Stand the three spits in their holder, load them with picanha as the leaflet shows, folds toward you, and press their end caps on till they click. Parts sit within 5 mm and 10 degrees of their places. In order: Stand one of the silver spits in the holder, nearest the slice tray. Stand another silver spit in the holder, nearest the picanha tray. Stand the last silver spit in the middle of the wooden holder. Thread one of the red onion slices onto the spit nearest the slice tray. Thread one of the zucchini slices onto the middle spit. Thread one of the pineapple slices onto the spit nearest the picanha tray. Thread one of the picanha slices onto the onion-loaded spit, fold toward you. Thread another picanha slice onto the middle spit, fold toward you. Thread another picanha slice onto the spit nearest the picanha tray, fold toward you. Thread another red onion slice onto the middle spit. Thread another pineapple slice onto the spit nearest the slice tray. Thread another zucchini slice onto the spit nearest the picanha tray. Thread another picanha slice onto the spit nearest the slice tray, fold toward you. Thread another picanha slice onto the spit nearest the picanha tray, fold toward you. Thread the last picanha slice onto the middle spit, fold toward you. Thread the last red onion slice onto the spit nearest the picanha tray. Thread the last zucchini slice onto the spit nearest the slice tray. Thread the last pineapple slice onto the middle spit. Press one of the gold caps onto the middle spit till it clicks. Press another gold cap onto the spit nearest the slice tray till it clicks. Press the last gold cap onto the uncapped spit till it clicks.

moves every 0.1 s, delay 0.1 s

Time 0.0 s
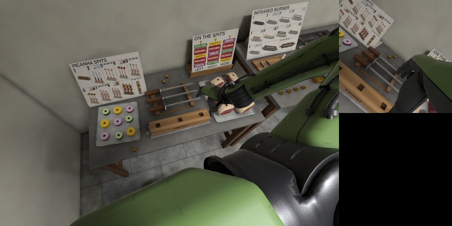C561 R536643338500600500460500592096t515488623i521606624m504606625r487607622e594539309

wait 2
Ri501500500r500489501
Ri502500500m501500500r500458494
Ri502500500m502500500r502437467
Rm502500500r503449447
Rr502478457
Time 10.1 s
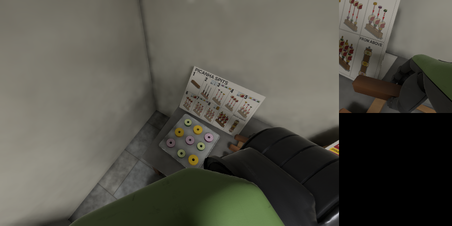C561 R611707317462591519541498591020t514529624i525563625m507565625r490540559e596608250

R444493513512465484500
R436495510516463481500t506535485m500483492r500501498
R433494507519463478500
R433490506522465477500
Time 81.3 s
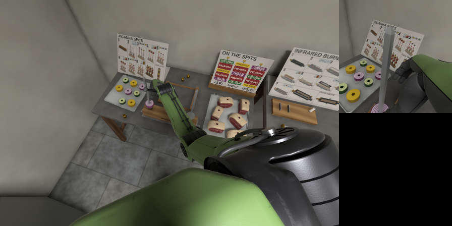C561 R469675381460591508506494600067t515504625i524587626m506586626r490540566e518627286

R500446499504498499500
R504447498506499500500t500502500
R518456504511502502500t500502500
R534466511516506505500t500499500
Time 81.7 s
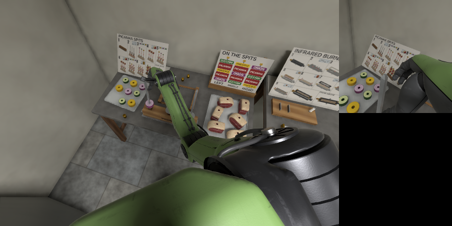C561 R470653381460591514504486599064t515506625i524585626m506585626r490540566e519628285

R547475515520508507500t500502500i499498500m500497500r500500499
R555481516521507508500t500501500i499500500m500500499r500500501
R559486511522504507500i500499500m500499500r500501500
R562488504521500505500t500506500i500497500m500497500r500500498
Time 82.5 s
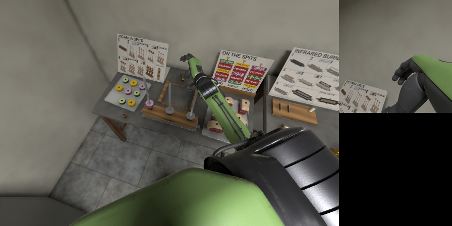C561 R515635387449563559512437577059t515509625i524583626m506583625r490540565e569624275

R555490484505481490500r500500501
R550490484501480489500
R539490486497483489500
R528492490496487491500
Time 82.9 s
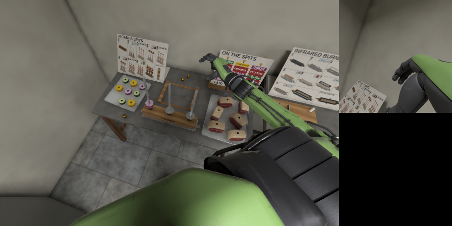C561 R539631380442565549483431571061t515509624i524584626m506585625r490540566e599599275

R514496494497493495500
R504499498
hold
hold
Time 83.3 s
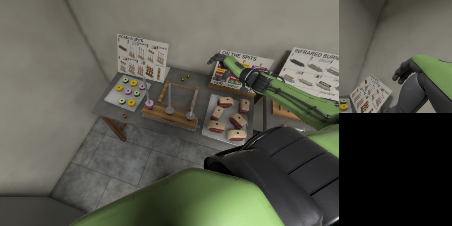C561 R547629377443572539469436571061t515508624i524584626m506585625r490540566e606585278

hold
R500500500 B504500503
B511500509
B519500516
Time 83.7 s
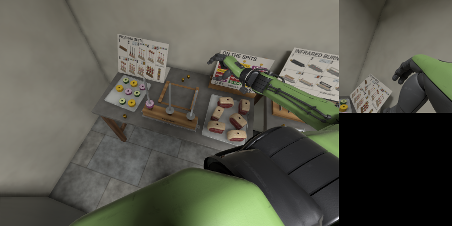C560 R547629377443572540469436570061t515508624i524584626m506585625r490540566e606586278

B527501523
B535501530
B541501534
R498500501 B547502538
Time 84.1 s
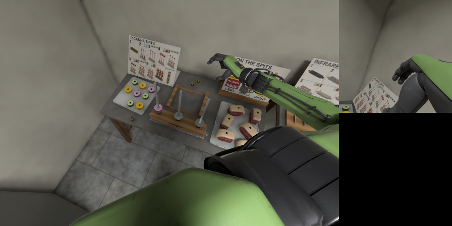C561 R547629377443572540469436571061t515508624i524584626m506585625r490540566e607586275

B553502544
B558503546
B562503549
B566503552
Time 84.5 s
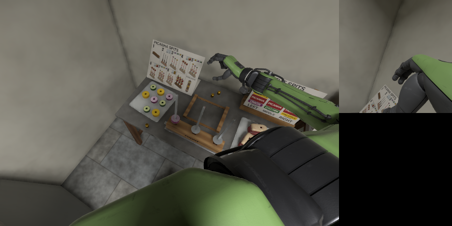C561 R546629377443572540469436571061t515508624i524584626m506585625r490540566e608586273

B569503553
R498499499 B570504556
B570504557
B570504555
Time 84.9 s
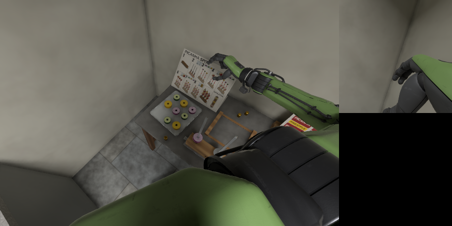C561 R546629377443572539469436571061t515508624i524584626m506585625r490540566e608585272

B570504553
R499499499501500500500 B568504553
B565503551
B561503547
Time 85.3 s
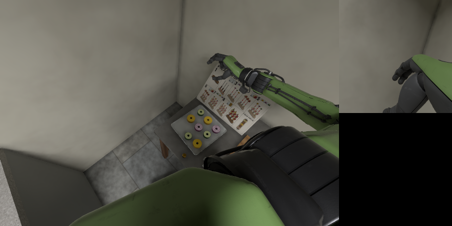C561 R546629377443572540469436570061t515508624i524584626m506585625r490540566e608585272

B557503545
R500499498 B551503541
B546502535
R501499498500500500500 B540502529
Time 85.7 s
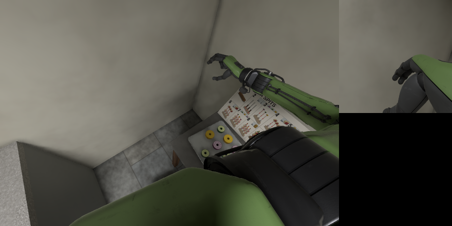C561 R546629377443572540469436570061t515508624i524584626m506585625r490540566e608586274

B532501524
B524501519
B517501513
B510501508
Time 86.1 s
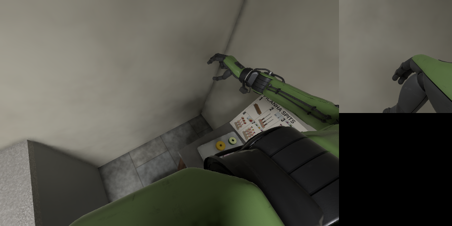C561 R547629377443572540469436570061t515508624i524584626m506585625r490540566e607585276

R501499498
hold
hold
hold
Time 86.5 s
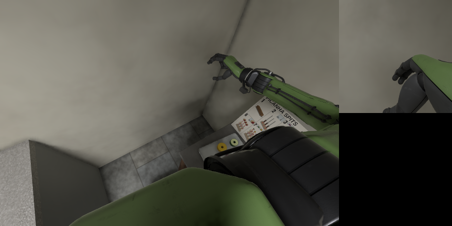C561 R547629377443572540469436570061t515508624i524584626m506585625r490540566e606586278

hold
hold
hold
hold
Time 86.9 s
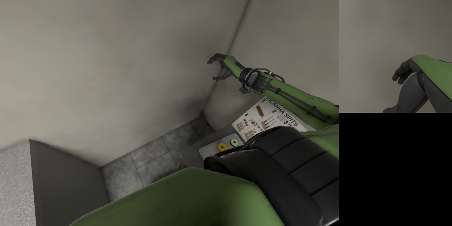C561 R547629377443572540469436570061t515508624i524584626m506585625r490540566e606586278

hold
R500502500 B500500500
R499508500e500508500
R499516500e500516500
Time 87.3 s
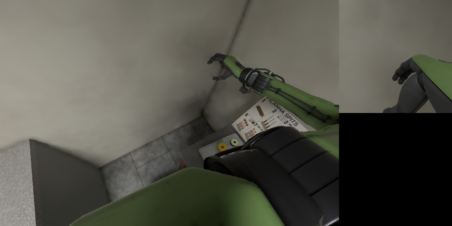C561 R547629377443572540469436570061t515508624i524584626m506585625r490540566e606585278

R500523500e499523499
R500526501e499526499
R500524501e499525499
R499520501e500520501
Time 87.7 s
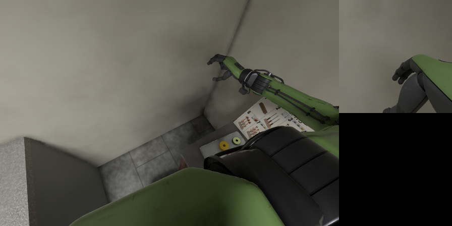C561 R547630377443572540469436570061t515508624i524584626m506585625r490540566e605585278

R499514501e501514502
hold
hold
R500499499
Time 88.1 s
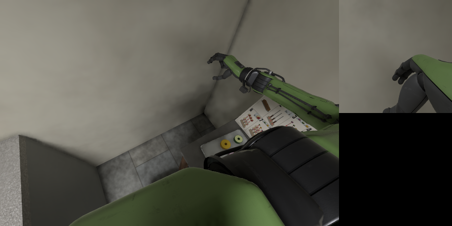C561 R547628377443572540469436570061t515508624i524584626m506585625r490540566e606585278

hold
hold
R509512499497503501500
R520525498494507502500
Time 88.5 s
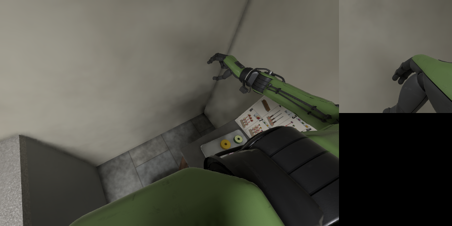C561 R547629377443572540469436571061t515508624i524584626m506585625r490540566e606585278

R531537496491511503500
R538545492489513503500
R540550487488515503500
R539550483487515503500
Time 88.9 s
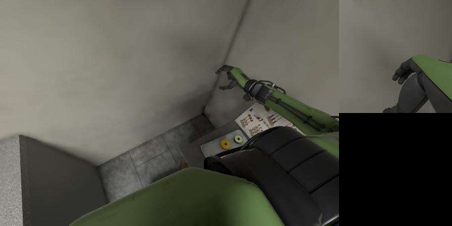C561 R561646374446575538485447583061t515508624i524584626m506585625r490540566e604591274

R539550478487514503500
R538549474488514503500
R536548471488514502500
R535546468489514502500
